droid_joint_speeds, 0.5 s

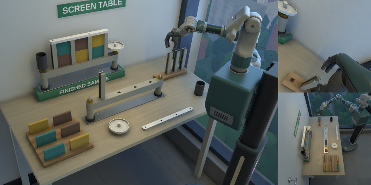R joints 94 72 -92 98 -117 64 -131, 591 -383 216, 3 -1 -100, 96 -29 4, 39, tips 15 20 124, 24 74 125, 6 74 126, -10 40 66, -21 39 60. Torso joints 641. Base. Camera -256 1100 1073, 47 -66 -58, -78 -62 7

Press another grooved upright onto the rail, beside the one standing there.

[-0.09, -0.01, -0.14, 0.00, -0.11, -0.19, 0.11, 0.69, 0.001, 0.008, 0.000, 0.000, -0.011, -0.001, 0.000, -0.010, 0.000, 0.000, 0.000, 0.000, 0.000, 0.000, 0.000, 0.001, 0.000, 0.000, 0.000]
